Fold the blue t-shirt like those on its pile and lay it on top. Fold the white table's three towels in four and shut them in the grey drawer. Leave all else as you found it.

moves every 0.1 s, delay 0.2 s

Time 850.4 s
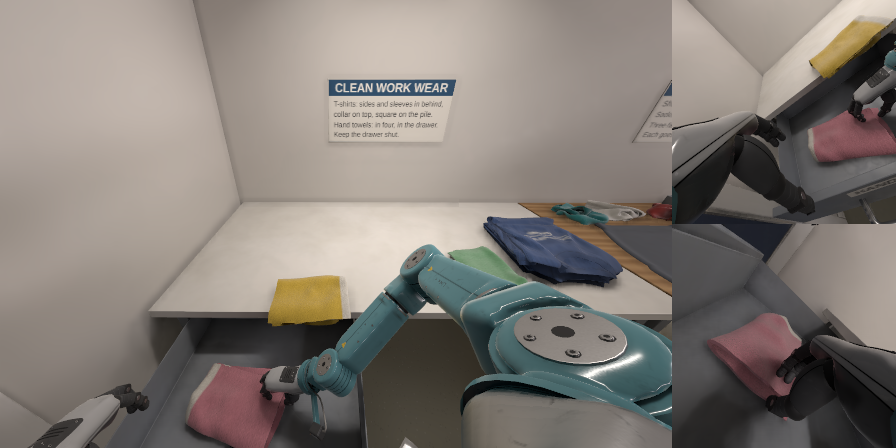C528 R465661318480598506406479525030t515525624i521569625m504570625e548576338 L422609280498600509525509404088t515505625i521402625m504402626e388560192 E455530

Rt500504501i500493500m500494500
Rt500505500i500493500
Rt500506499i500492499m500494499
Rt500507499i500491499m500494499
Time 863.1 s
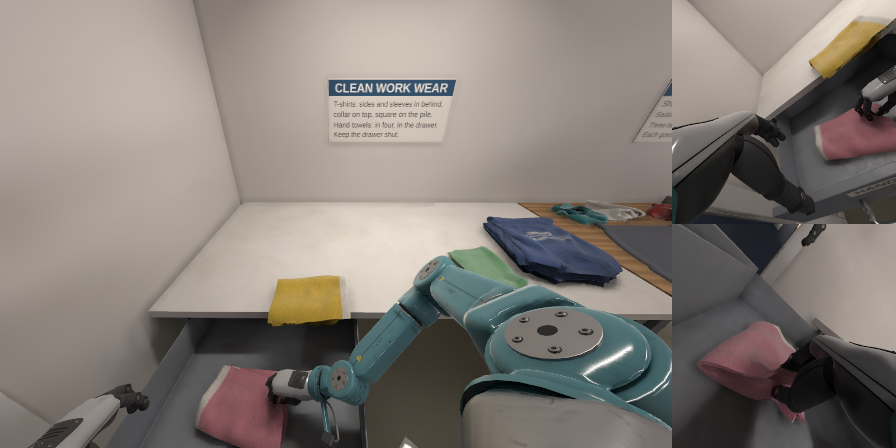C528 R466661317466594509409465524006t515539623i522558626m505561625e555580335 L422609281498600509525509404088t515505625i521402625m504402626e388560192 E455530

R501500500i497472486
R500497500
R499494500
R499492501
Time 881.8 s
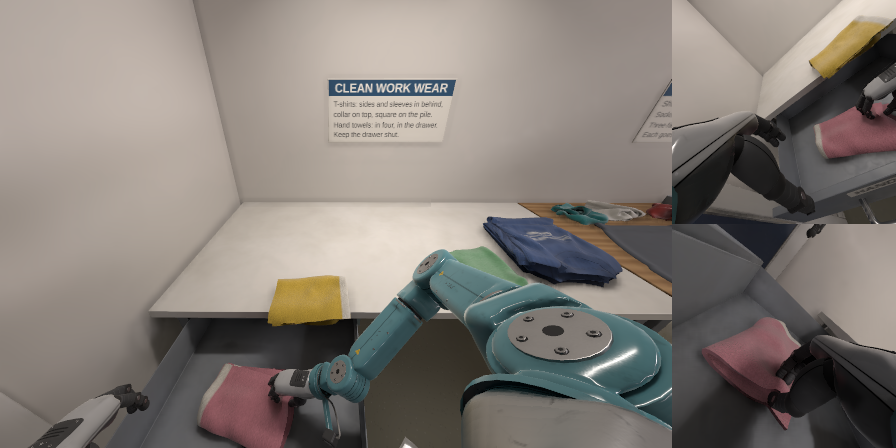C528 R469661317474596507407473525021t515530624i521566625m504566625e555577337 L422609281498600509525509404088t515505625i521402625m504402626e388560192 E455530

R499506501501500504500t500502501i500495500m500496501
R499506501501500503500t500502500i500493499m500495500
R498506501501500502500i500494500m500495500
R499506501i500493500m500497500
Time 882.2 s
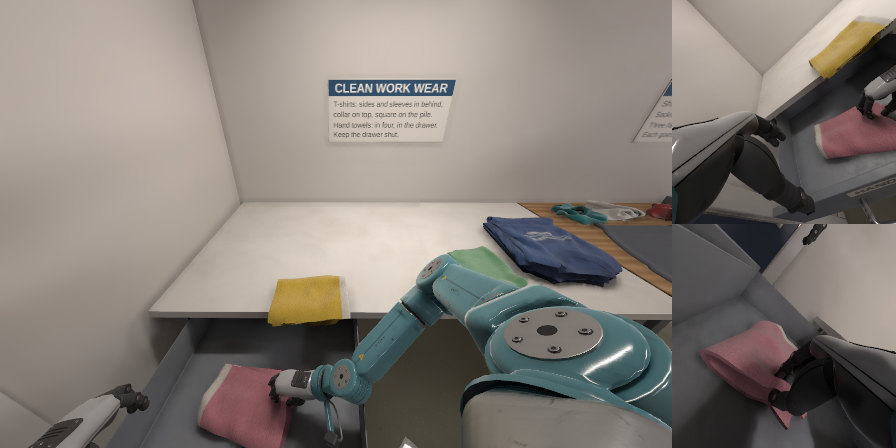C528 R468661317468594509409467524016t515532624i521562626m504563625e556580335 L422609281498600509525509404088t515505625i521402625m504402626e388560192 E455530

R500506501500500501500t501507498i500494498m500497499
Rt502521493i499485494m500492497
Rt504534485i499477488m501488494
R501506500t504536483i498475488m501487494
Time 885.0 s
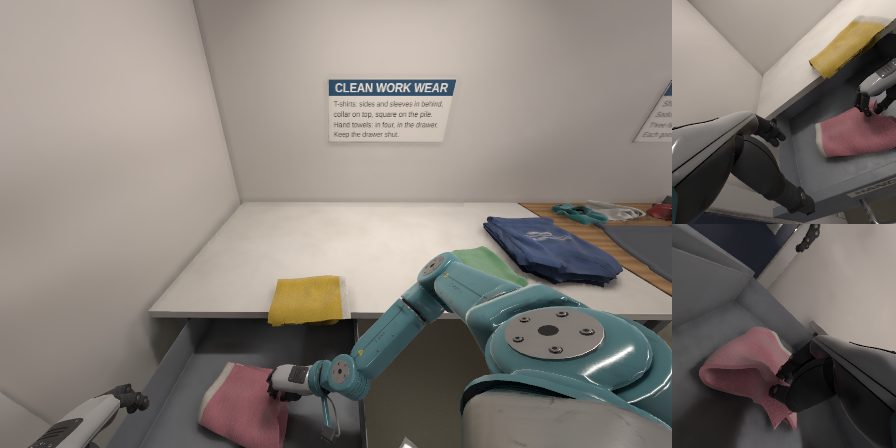C528 R466656318466593509410464523003t518538623i521556625m505555624e557578336 L422609280498600509525509404088t515505625i521402625m504402626e388560191 E455530

R496491501m500490495
R496492501
R496494501
R497496501e496495503
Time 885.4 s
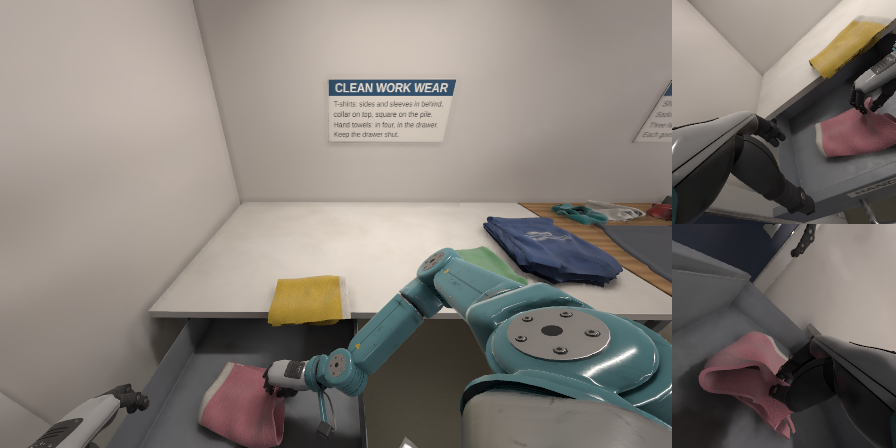C528 R464652318466593509410464523003t518538623i521556625m505555624e557576337 L422609280498600509525509404088t515505625i521402625m504402626e388560191 E455530

R499498500
hold
hold
R500500500
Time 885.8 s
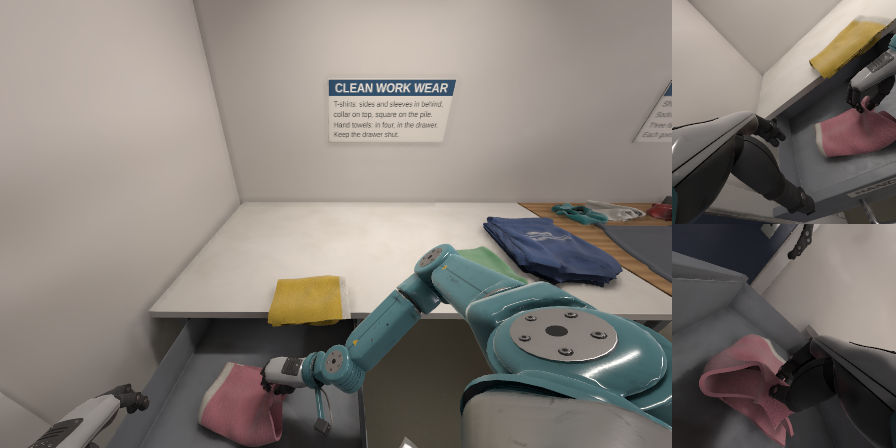C528 R463651318466593509410464523003t518538623i521556625m504554624e556575338 L422609281498600509525509404088t515505625i521402625m504402626e388560191 E455530

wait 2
R501501500500500498500
R502503500499500497500
R504506499498500495500
R506508499498500493500
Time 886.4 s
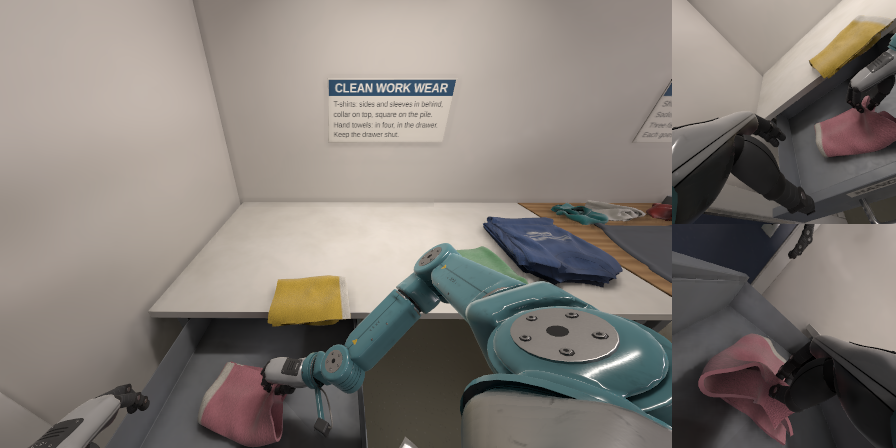C528 R463651318467594509409466523003t518538623i521556625m504554624e555574338 L422609281498600509525509404088t515505625i521402625m504402626e388560191 E455530

R506508499498500492500t502534483
R505509499498501491500
R505509499498500491500i498475488
R505509499497500491500
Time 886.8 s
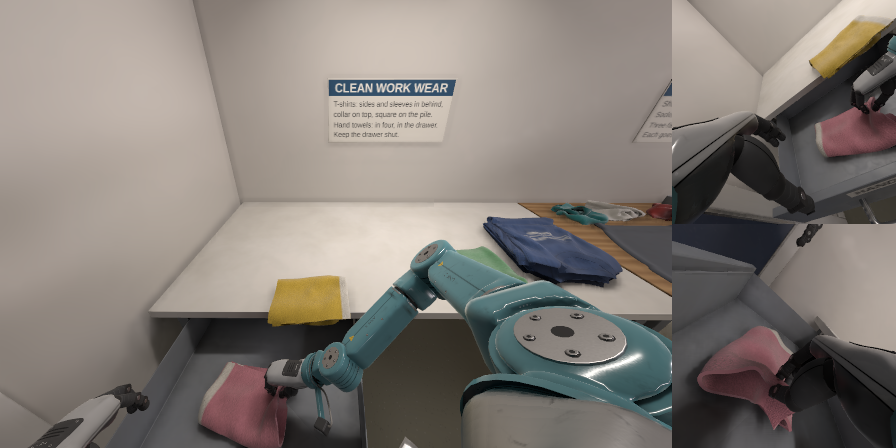C528 R466654318477597506406476525003t518538623i521556625m504554624e554573339 L422609281498600509525509404088t515505625i521402625m504402626e388560191 E455530

R504510499497500491500m500490495
R501510499497500491500
R499509500498500492500t502535482
R498507500499500493500
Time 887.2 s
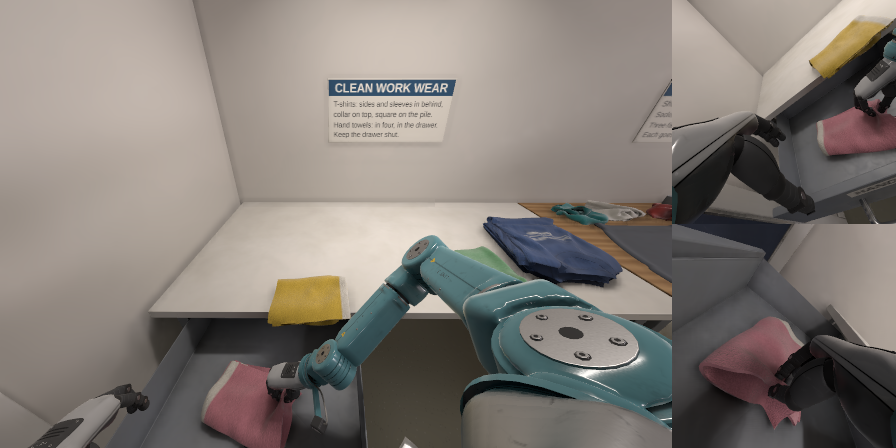C528 R468658317488599503404487525003t518537624i522555625m504554624e549571340 L422609281498600509525509404088t515505625i521402625m504402626e388560191 E455530

R498504500
Rm501491496
hold
hold
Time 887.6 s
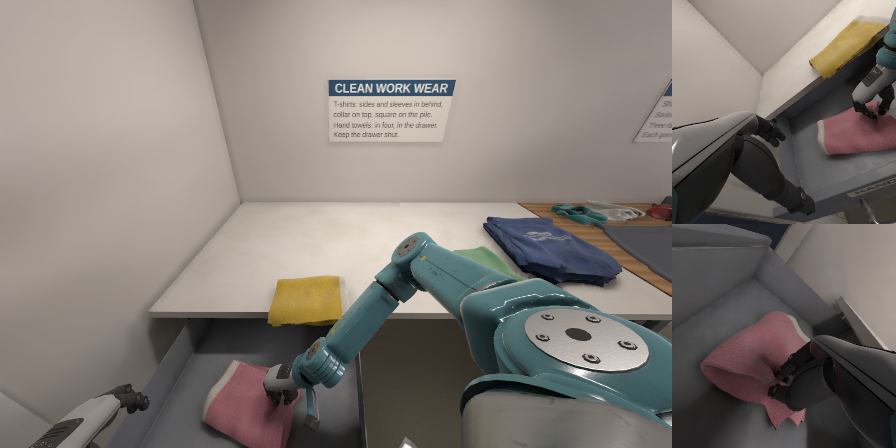C528 R467660317497600502403497525002t519537624i522555625m503553623e544570341 L422609281498600509525509404088t515505625i521402625m504402626e388560192 E455530

Ri497475488
R501503500t501533483i497478489m501493496
Rt499515494i499494496m501505500
R502502499t497488500i499517500m501519502
R502502499t496474500i499525500m500530502
R502502500t496470500i499528500m500529501
R502501500t498479500i499525499m500524500
Rt500492500i499517498m500516499
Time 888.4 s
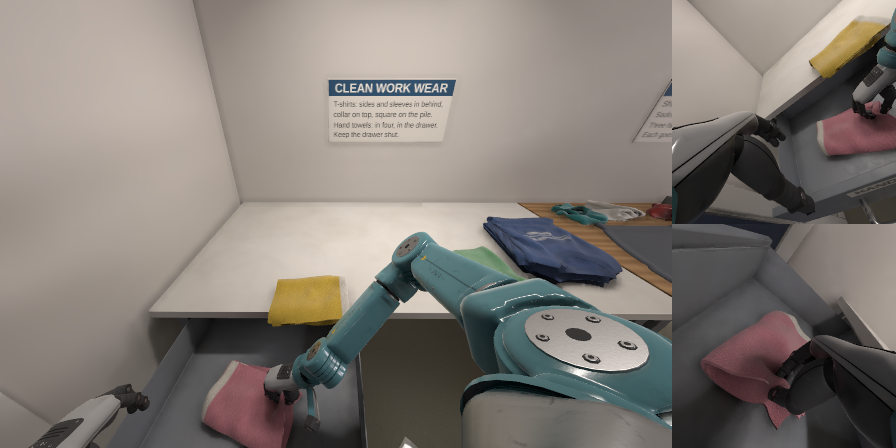C528 R468660317497600502403497525022t516529624i521566625m504566624e544570341 L422609281498600509525509404088t515505625i521402625m504402626e388560192 E455530

R501501500t500499500i500511498
R501500500i500505499
Rt500501500i500501500m501501500
R501500500i500498501m501498501
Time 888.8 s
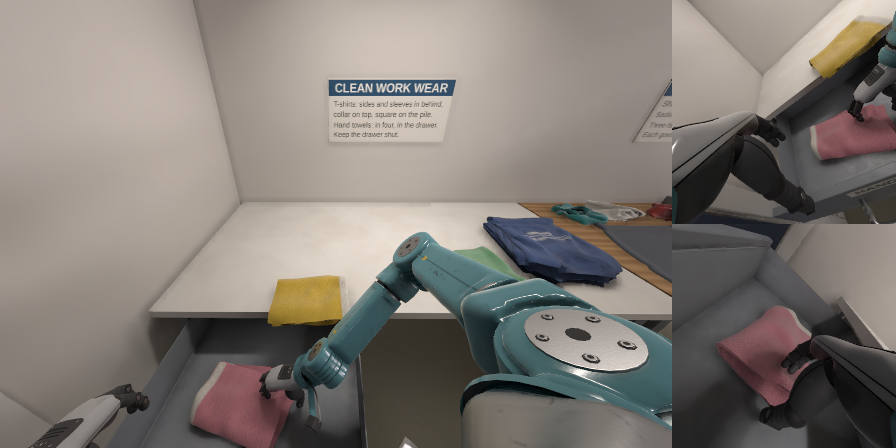C528 R469660317497600502403497525067t515509624i521591624m504591624e544570341 L422609281498600509525509404088t515505625i521402625m504402626e388560191 E455530

R502499500i500496501m501496501
Ri500494502m500495502
R501500499i500494501m500494501
R501500499i500494501m500494501
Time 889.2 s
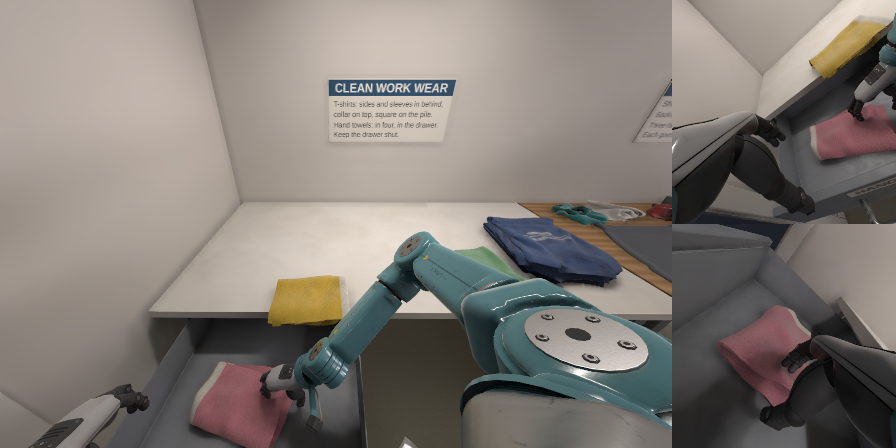C528 R469659317497600502403497525066t515510624i521591624m504591624e545569341 L422609281498600509525509404088t515505625i521402625m504402626e388560191 E455530

R502499499i500495500m500495500
Ri500495500m500496500
R502500500m500497500
R501498501499502500500
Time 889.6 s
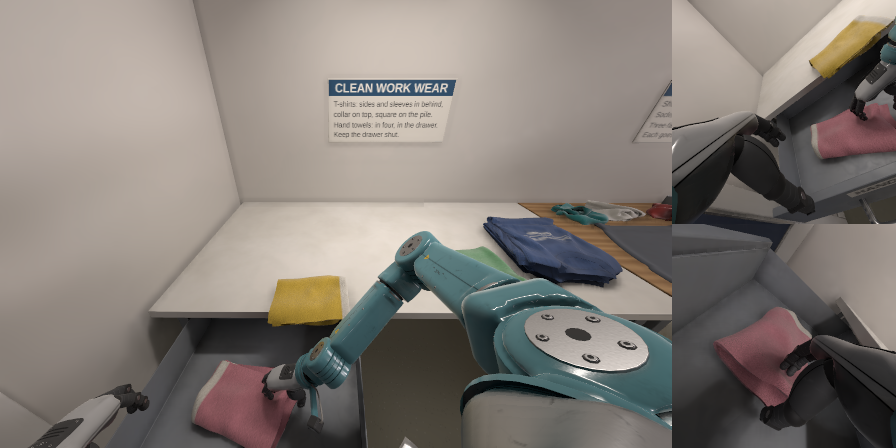C528 R469659317497600502403497525061t515510624i521585625m504585626e546569341 L422609281498600509525509404088t515505625i521402625m504402626e388560191 E455530

R500492502499505500500
R499487503500508500500i500499501e498494502
R499484503500510500500i500501500m500501500
R499485504500512500500
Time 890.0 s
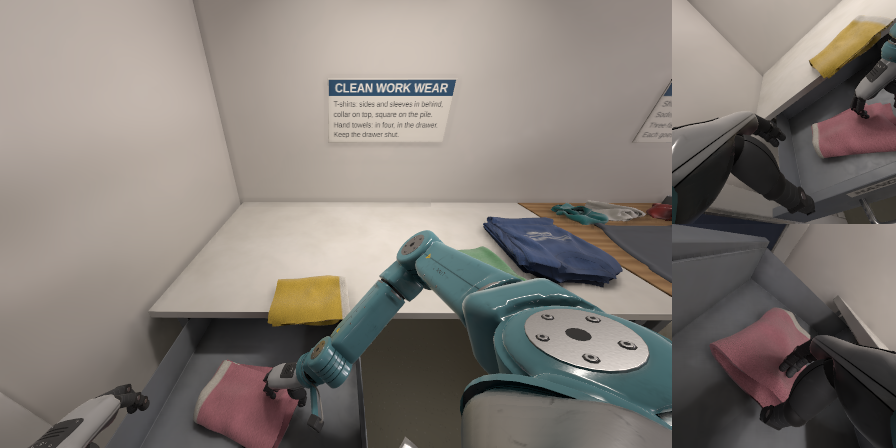C528 R470658317497600501404497527057t515510624i521582625m504582626e547569341 L422609281498600509525509404088t515505625i521402625m504402626e388560191 E455530

R499488505500512500500
R500491504500510500500i500501500
Rm500501500
R500499500
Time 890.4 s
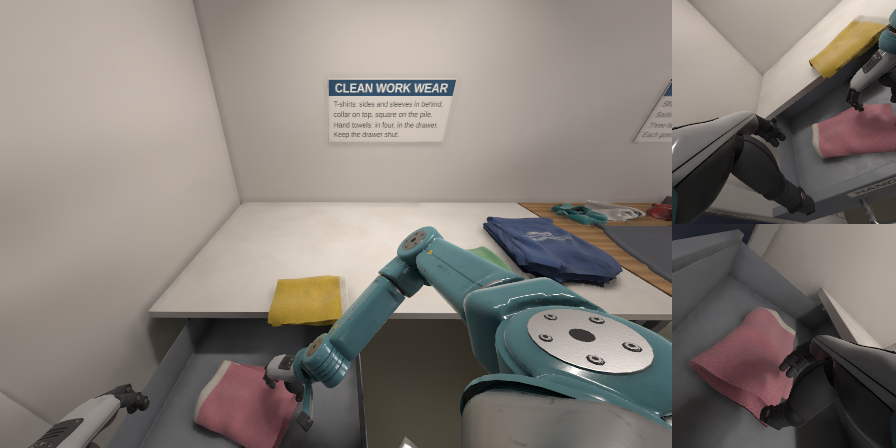C528 R470652319497600501410497544058t515510624i521582625m504583626e546567342 L422609281498600509525509404088t515505625i521402625m504402626e388560191 E455530

hold
hold
R499500502501500500500t500505500i500496500m500495500 L501503506499502500500t501497500i500504500m500504500
R499500504501500501500t500511500i500490500m500490500 L502506514499504500500t501491500i500510500m500510500
R499500506501500502500t500512500i500488500m500488500 L504509523499505499500t500489500i500512500m500512500e503500520
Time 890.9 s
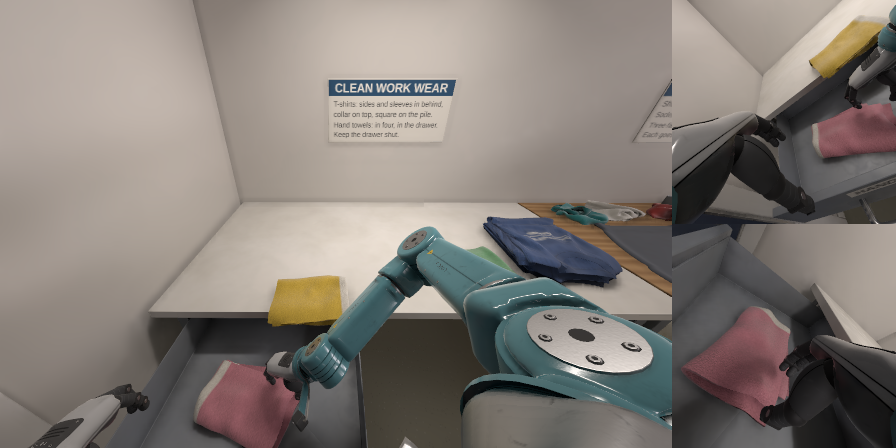C528 R470650319497600502412497548058t515510624i521583625m504583626e547567342 L422609281498600509525509404088t515505625i521402625m504402626e388560191 E455530

R499500507501500502500t500511500i500488500m500487500 L505512528499506499500t500490500i500512500m500512500
R498500508502500503500t500509500i500495500m500494500 L505514529499507500500t500490500i500510500m500510500
R498500508t500502500i500495500m500495500 L505515528499508500500t500491500i500505500m500505500
R498500508501500503500t500503500 L504515527500508500500t500502500i500501500m500501500
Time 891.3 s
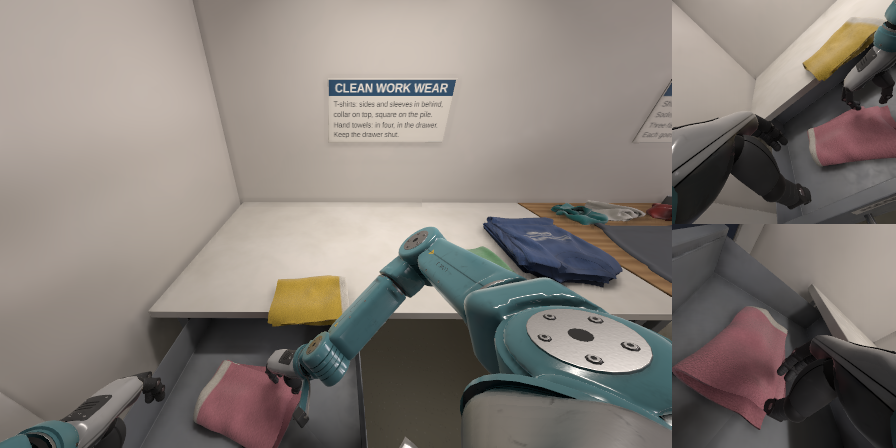C528 R469650321496600503412495548038t515520624i521573626m504573626e547567342 L423612288499600507519507402069t515496625i521413625m504412626e389560199 E455530

R498500508502500503500m500498499 L504517526500507500500t500493499i500507499m500504499
R498500508502500503500t501509498i500494498m500496498 L504518524499507500500t500500499i500501500m500502500
R497500508501500503500t500501500i500499500m500499500 L503519524499507500500t500497500i500501500m500502500
R497501509501500503500m500501500 L502521524499506500500t500499500
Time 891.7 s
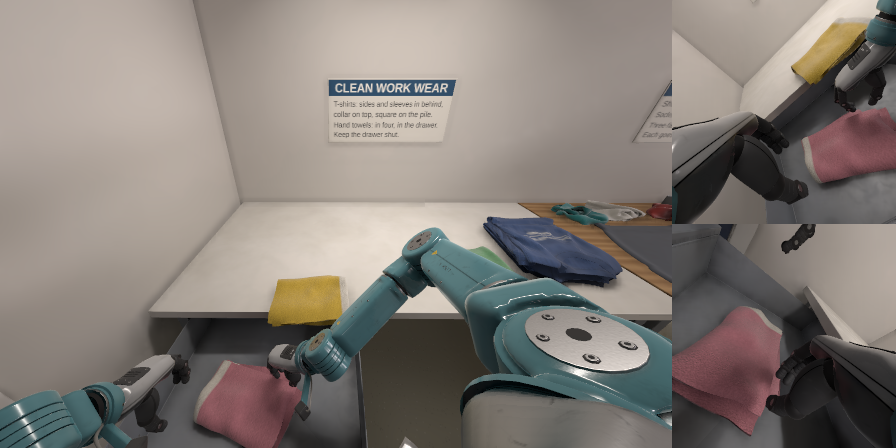C528 R468650325491599506413490548026t515526624i521567626m504567626e549568342 L425619301500600505507505400055t515490625i521420625m504419625e393563209 E455530

R497502509502500503500t500497501m500502501 L502523523499506500500t500499500
R497503509502500503500i500501500 L502524522499506500500
R497503508502500503500 L502524521499506500500e516505522
R497503508502500503500 L503524519499505501500
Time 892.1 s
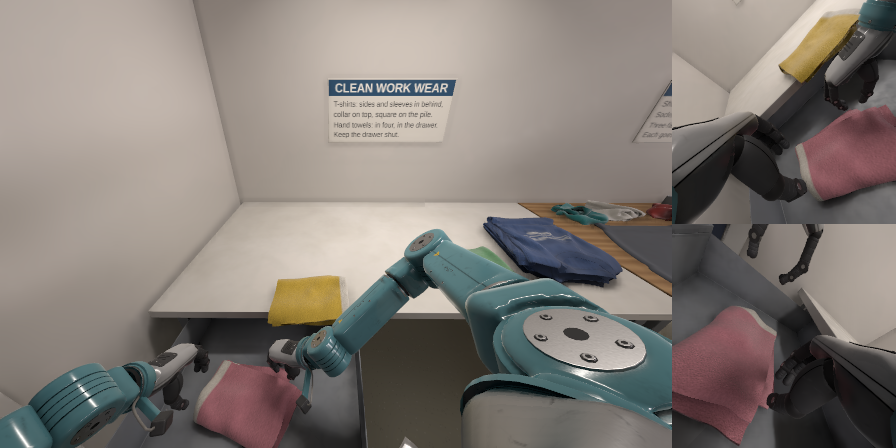C528 R467651328487599508413485547024t515527624i521566625m504566625e550568341 L426628311501600503497503400050t515486624i521421625m504421625e398566219 E455530

R497504508e498501500 L502523517499505501500
R497504507501500502500e497501500 L502522513499505500500
R496504506501500503500 L501520510499505500500
R497505505501500503500 L501519507500504500500
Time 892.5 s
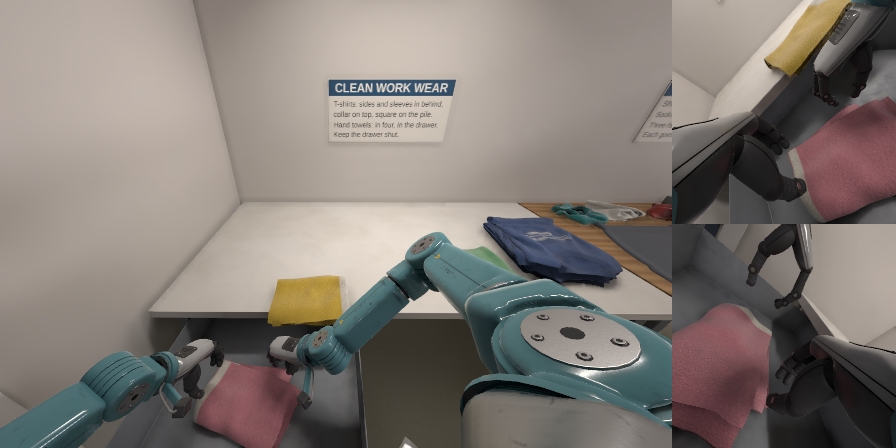C528 R465652332483598510414481547024t515527624i521566625m504567625e550569341 L427637318500600501490501401050t515486624i521421625m504421625e405569228 E455530

R497505505501500502500 L501517506
R497506504501500501500 L501516505500501500500
R497507503501500501500 L501515504500502500500
R498506503501500501500 L500511502
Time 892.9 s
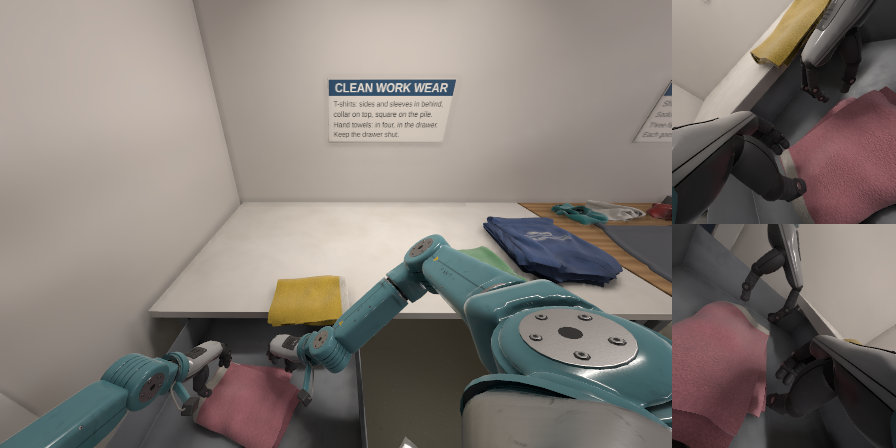C528 R464654334480597511415477547025t515527624i521566625m504567625e550571340 L427646322501600500483500401050t515486624i521421625m504421625e412573233 E455530

R499505502501500501500 L500507501
L500504500
hold
hold
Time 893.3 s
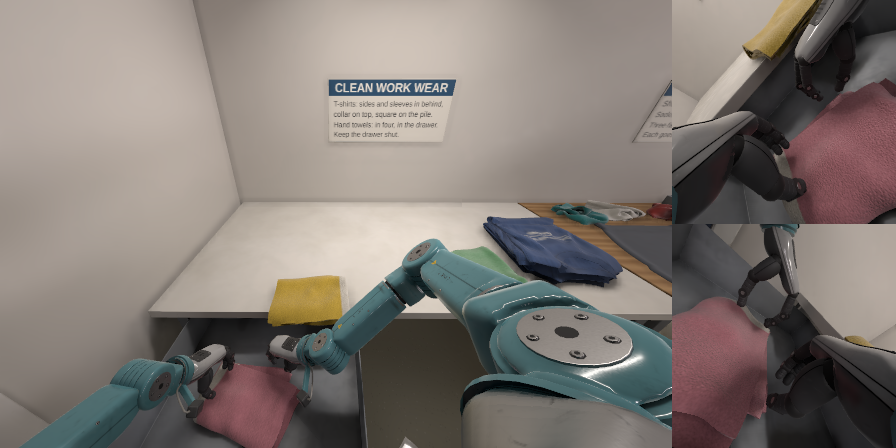C528 R463656336479597513415475546025t515527624i521566625m504567625e549573339 L427651323501600500482500402050t515486624i521421625m504421625e415576234 E455530

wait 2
R500501500 L500501500
R500502500 L501502500499501501500
R500504500 L502504501498501501500
R500505501 L503505501498500500500
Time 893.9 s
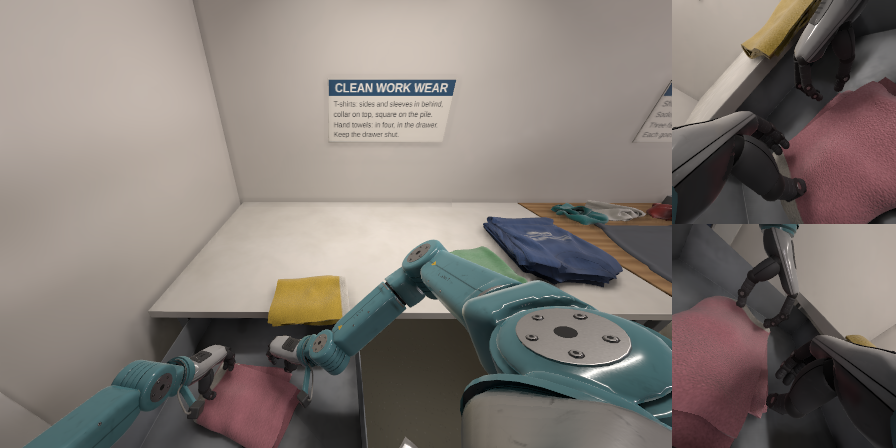C528 R463657336478597513415475546025t515527624i521566625m504567625e549573339 L427652323501600500482500402050t515486624i521421625m504421625e416576234 E455530

R500506500 L503506500498499500500
R500506500 L502506500498500501500
R500505500 L502506500498500501500
R500505500 L502506500498500500500
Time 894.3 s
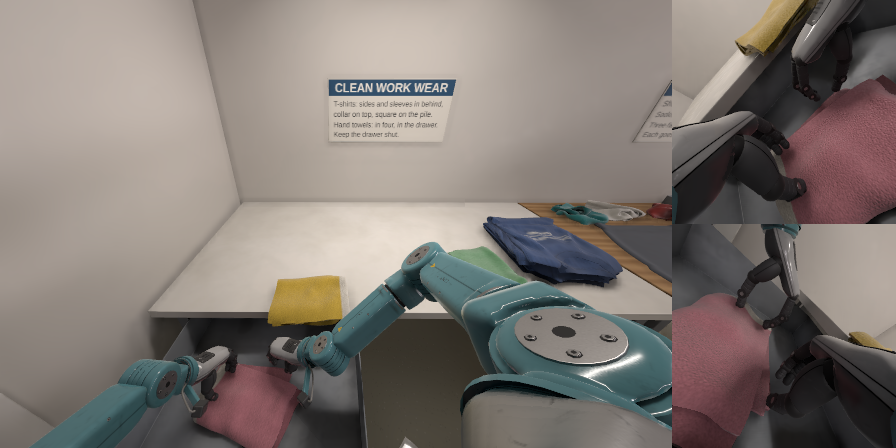C528 R463659336478597513415475546025t515527624i521566625m504567625e549575339 L428654323500600497481497402050t515486624i521421625m504421625e418577236 E455530

R500505500 L502505500498500500500
L502503500498500500500
R501503500 L501502500
hold
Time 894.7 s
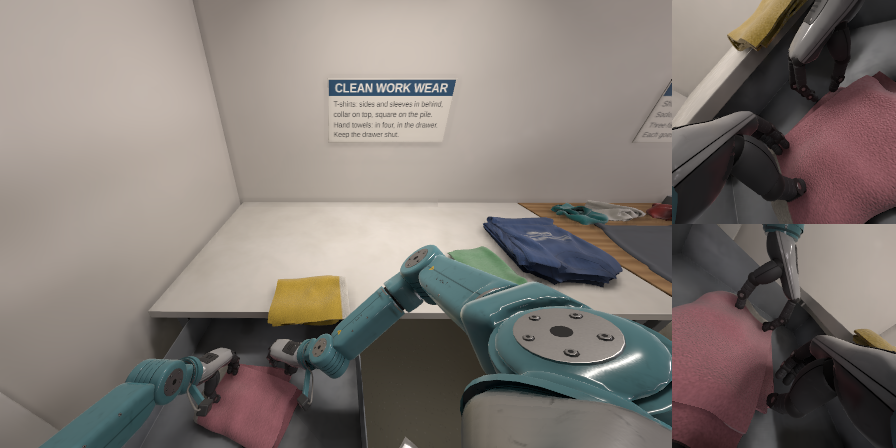C528 R462660336478597513415475546024t515528624i521566625m504567625e548576338 L429657324499600494481494402050t515486624i521421625m504421625e421578238 E455530

Rt499499500
hold
Rt499498501
L499500500
L497500501
Rt500497501 L495501502500499500500
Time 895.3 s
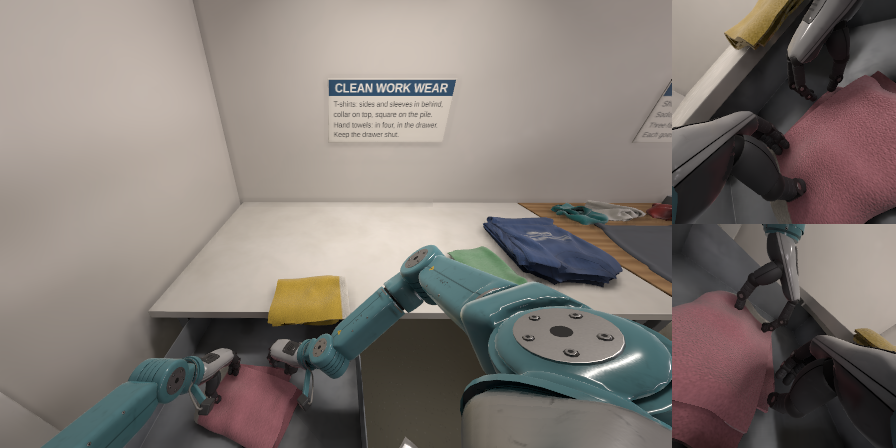C528 R462661336478597513415475546023t515529624i521566625m504567625e548576338 L430657323499600493481493402050t515486624i521421625m504421625e422578238 E455530

Rt500496501 L495501501
L495500501500499500500
L494500501
Rt500496500 L495501502500499500500
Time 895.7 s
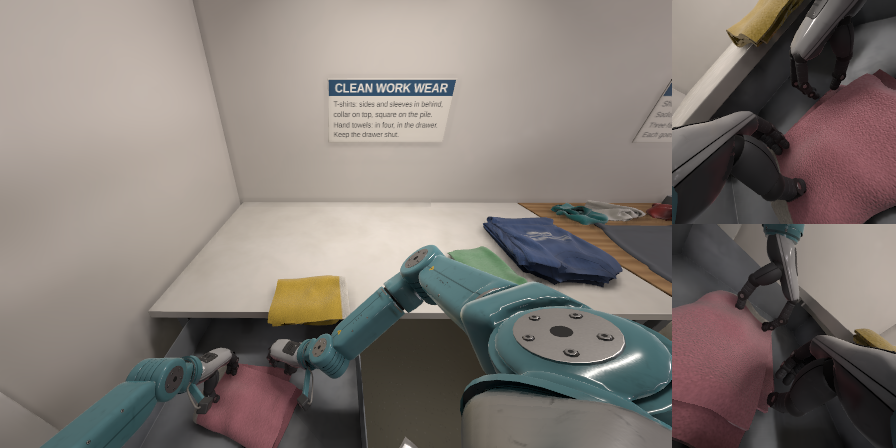C528 R462660336478597513415475546023t515529624i521566625m504567625e548576338 L428657324499600493482493402050t515486624i521421625m504421625e422578239 E455530

L495501502
Rt499495500 L495500501500499501500
L495500501
R501503500t499495501 L496500501500499500500
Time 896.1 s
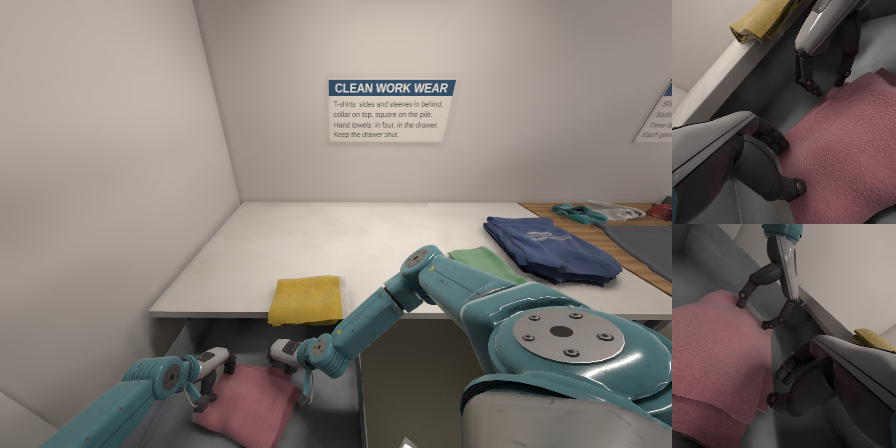C528 R462660336478597513415475546023t515528624i521566625m504567625e548576338 L426657324500600493483493402050t515486624i521421625m504421625e423578239 E455530

L498501501
R501503500 L499501500
hold
Rt499495501
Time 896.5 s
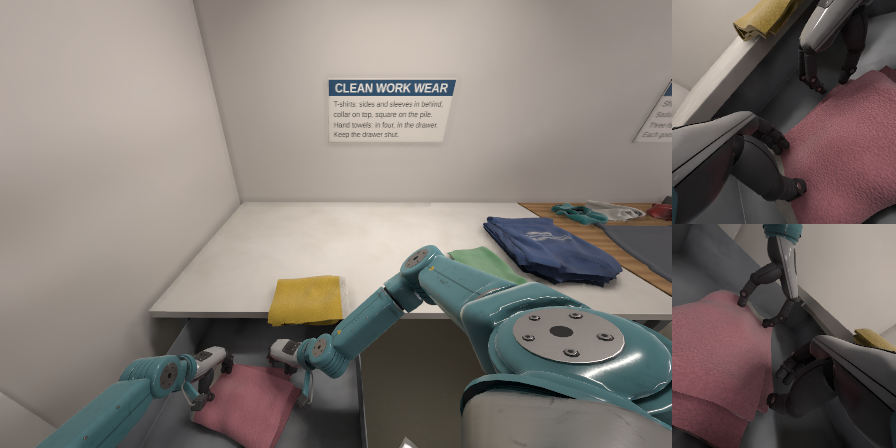C528 R462661336478597513415475546024t515528624i521566625m504567625e548576338 L425657325499600493484493401050t515486624i521421625m504421625e424578240 E455530

hold
L498500501500499500500i500499500
L496500501500498500500
L495501501t499501500
L495501502500499500500
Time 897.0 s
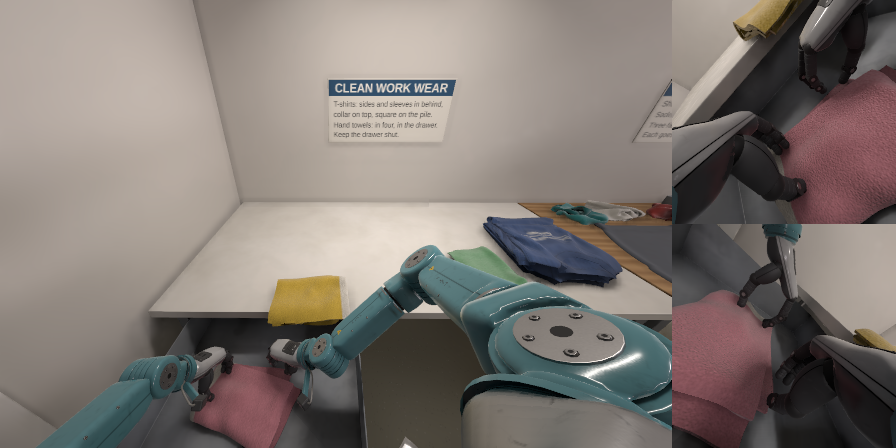C528 R462660336478597513415475546024t515528624i521566625m504567625e548576338 L424657325499600493485493401050t515485624i521421625m504421625e424578240 E455530

L495501502500498500500
Rt499495502 L495500501
L495500501500498500500
L495500501
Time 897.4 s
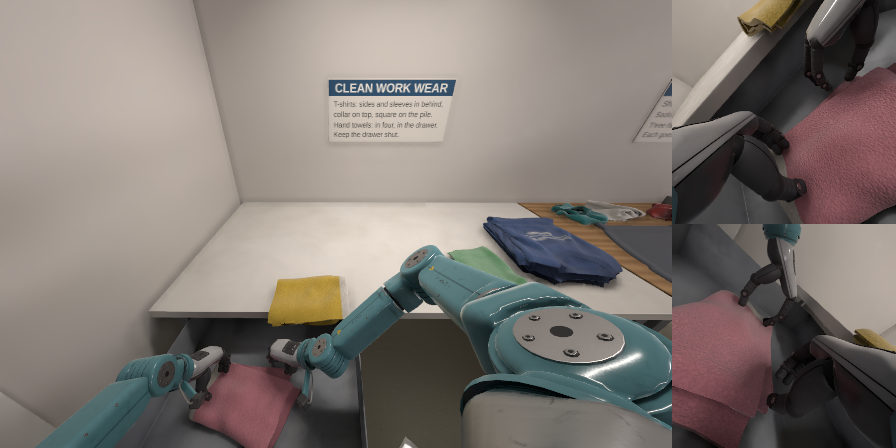C528 R462660336478597513415475546024t515528624i521566625m504567625e548576338 L422657325500600493487493401051t515486624i521420625m504421625e425578240 E455530

L495501502500498500500
L495501501
Rt499494500 L497501501t500500501
Li500501500
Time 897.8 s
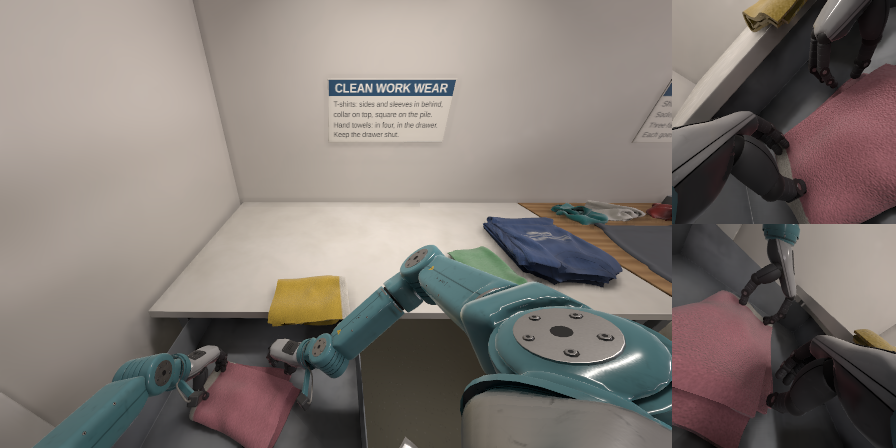C528 R462660336478597513415475546024t515528625i521566625m504567625e548576338 L420657325500600493490493401051t515486624i521420625m504421625e425578241 E455530

hold
Lt499499500
hold
L500498500
L500495501
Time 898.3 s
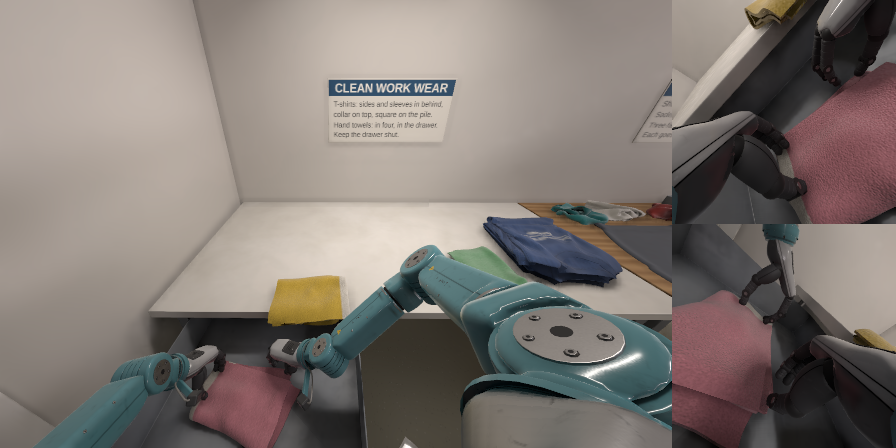C528 R462660336478597513415475546024t515527624i521566625m504567625e548576338 L419657326500600493490493401051t515486625i521421625m504421625e426578241 E455530

L501492501t500500499
L502491500
L505493499499502500500
L509496499500503500500
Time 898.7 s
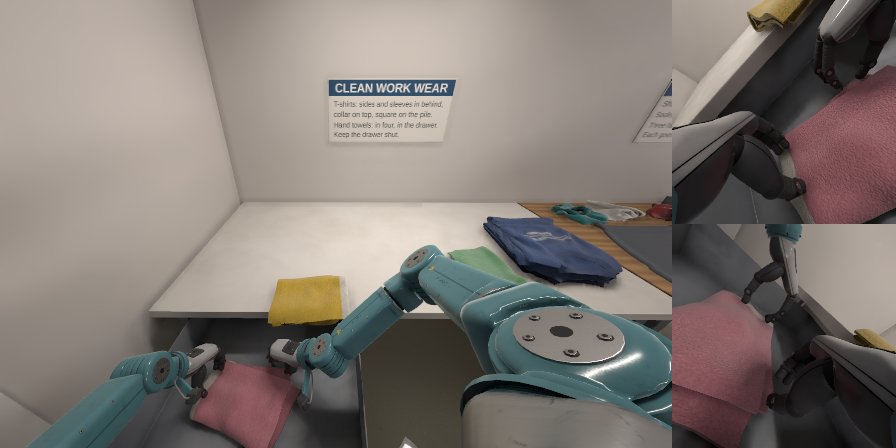C528 R462660336478597513415475546024t515527624i521566625m504567625e548576338 L420655326500600493490493401050t515485625i521421625m504421625e424577240 E455530

L512498499500504500500
L514499499500504500500
L515500499500504500500
L512501499500504500500
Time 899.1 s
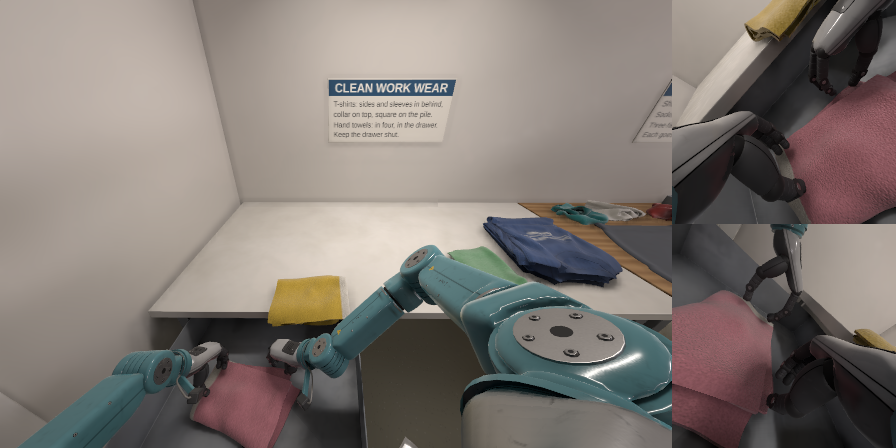C528 R462660336478597513415475546024t515527624i521566625m504567625e548576338 L423653325499600493487493401050t515486624i521421625m504421625e421576239 E455530

L508504499
L506508500
L504511500
Rt500495501 L502510500
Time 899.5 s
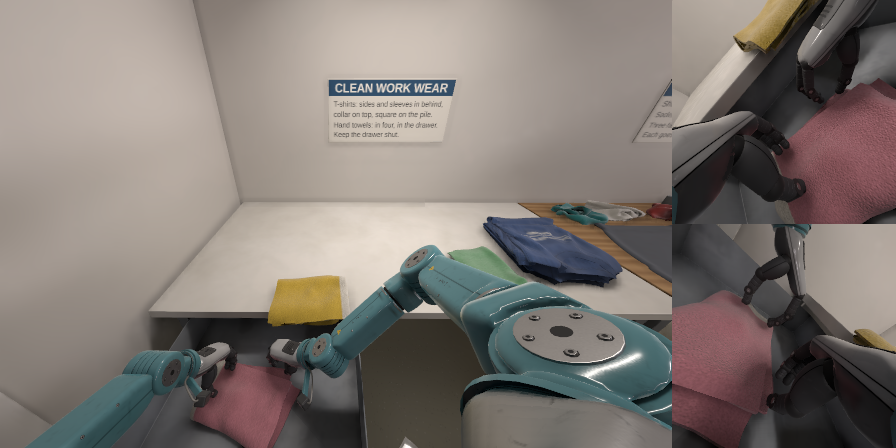C528 R462660336478597513415475546024t515527624i521566625m504567625e548576338 L428654325499600493482493402050t515486624i521421625m504421625e421576239 E455530

L500508500
hold
hold
Li500499500
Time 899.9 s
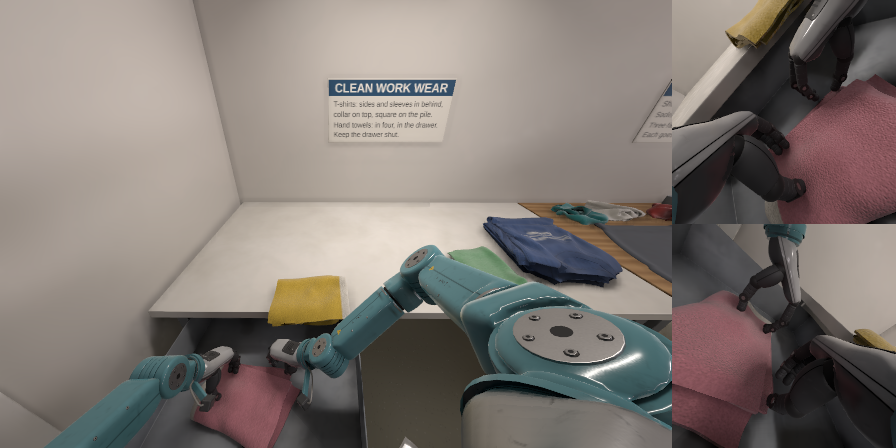C528 R462660336478597513415475546024t515527624i521566625m504567625e548576338 L429657325499600493482493402050t515486624i521421625m504421625e425578240 E455530

hold
hold
L498501501t501500501
L496501501
L495501501500499500500
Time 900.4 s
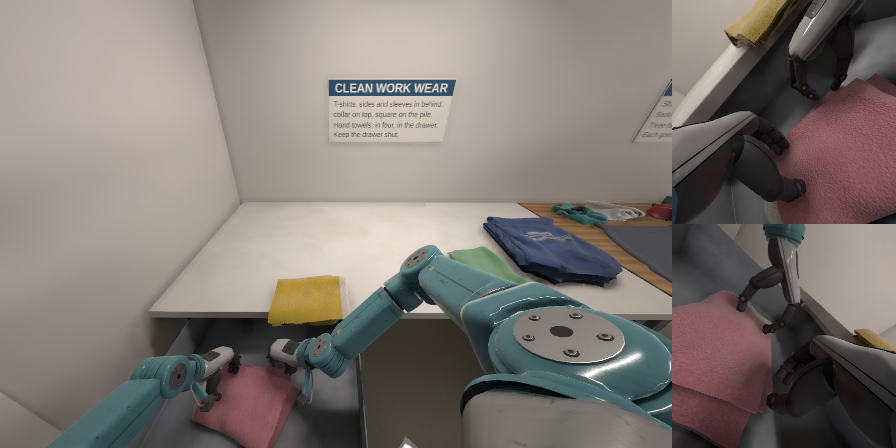C528 R462660336478597513415475546024t515527624i521566625m504567625e548576338 L429658325499600493482493402050t515486624i521421625m504421625e425579240 E455530

Rt499495501 L494501501500498500500
L494501501
L494501501500498500500m500499500
L494501501t499500499
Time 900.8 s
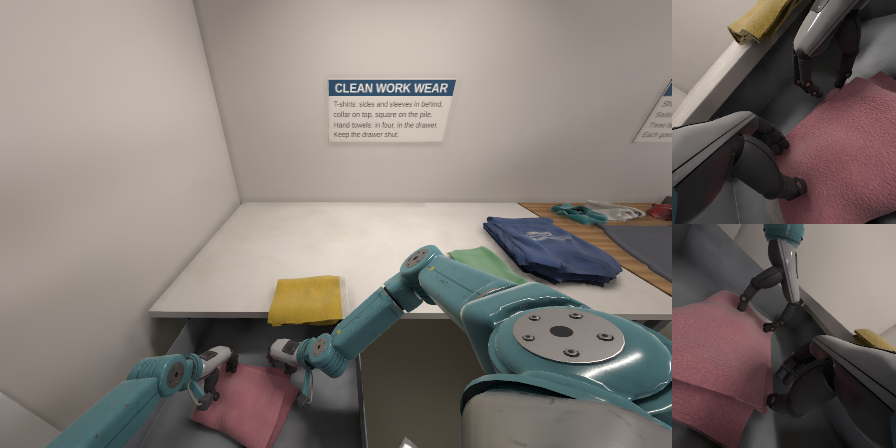C528 R462660336478597513415475546024t515527624i521566625m504567625e548576338 L427658325499600493483493402050t516486625i521421625m504421625e425579240 E455530

L494501502500499500500
L494501502499499500500
L495500501499498500500
hold
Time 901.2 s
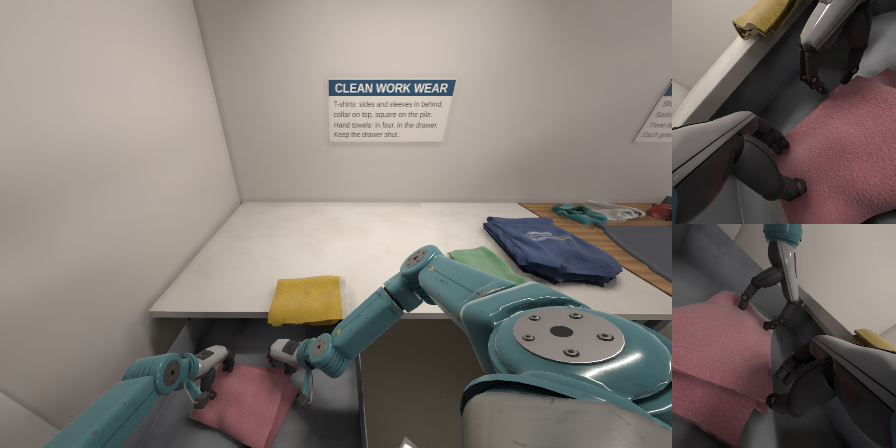C528 R462660336478597513415475546024t515527624i521566625m504567625e548576338 L425658326499600493485493401050t516485624i521420625m504420625e426578241 E455530

L498501500t499500500
hold
Lm499501499
Lt498501500
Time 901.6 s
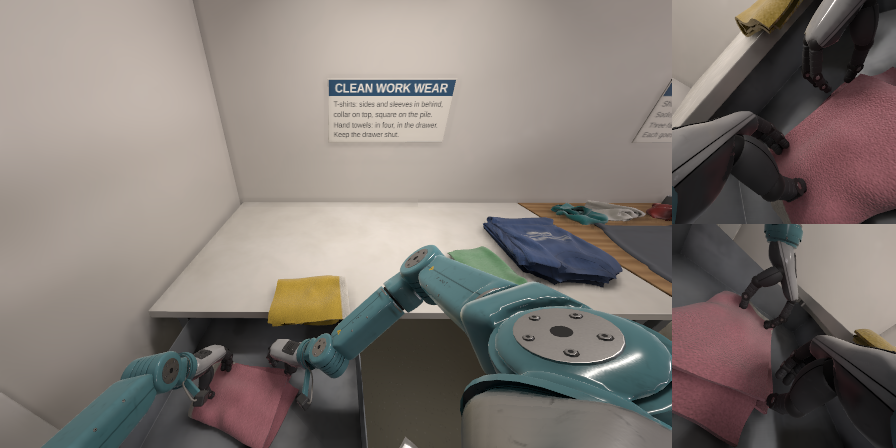C528 R462660336478597513415475546024t515527624i521566625m504567625e548576338 L424658326500600493486493401051t516486624i521420625m504420625e427578242 E455530

Li501500501m499501500
L499500500500501500500
L500499500
L501500500500501500500
L503500500500502500500i500501499
L505500499t500500501m501500500
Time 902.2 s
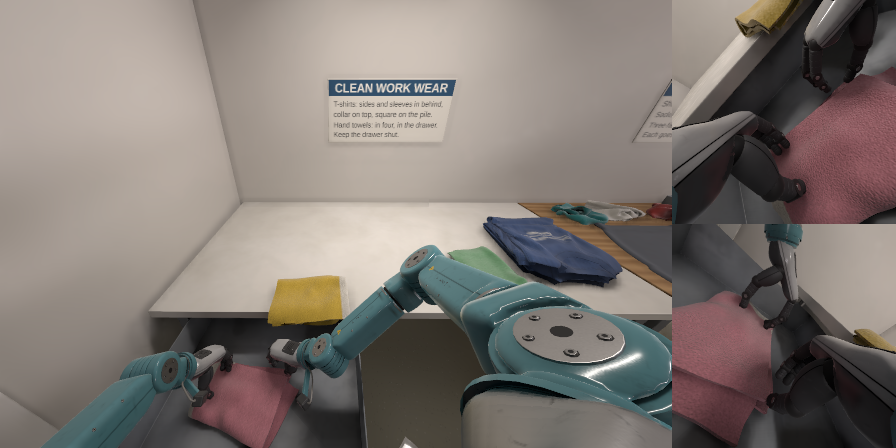C528 R462660336478597513415475546024t515527624i521566625m504567625e548576338 L424657326500600493486493401051t514486624i522420626m503421625e427578241 E455530

L506501499500502500500i499500499
L507501499t501500500
L509500499500501500500
L509500498500502500500
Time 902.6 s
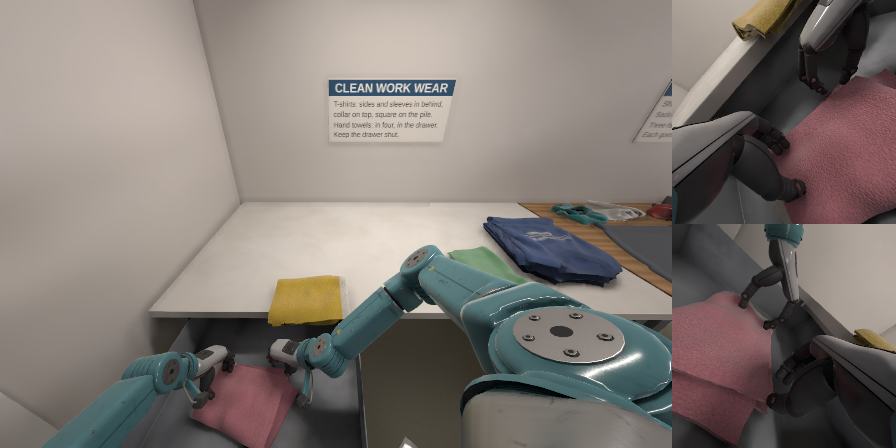C528 R462660336478597513415475546024t515527624i521566625m504567625e548576338 L425657326499600493483493402050t514486625i522421625m504421625e426578241 E455530

L507500498t501500500
hold
hold
hold
